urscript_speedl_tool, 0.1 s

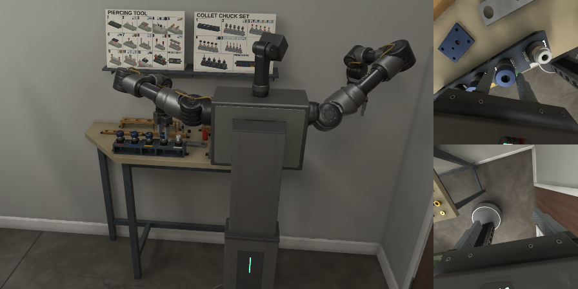R 651 743 1778, 0 100 0, 100 0 -10, 110. L -263 923 1869, 0 100 0, 66 0 -75, 47. Base. Camera 1032, 1 46 89, 100 -1 0

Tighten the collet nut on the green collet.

speedl(in_tool([0.000, 0.000, 0.000, 0.00, 0.00, 0.00]), a=5) # right
rq_move(0) # right
speedl(in_tool([0.000, 0.000, 0.000, 0.00, -0.01, -2.13]), a=5) # left
rq_move(145) # left
set_base([0.000, 0.000, 0.00])
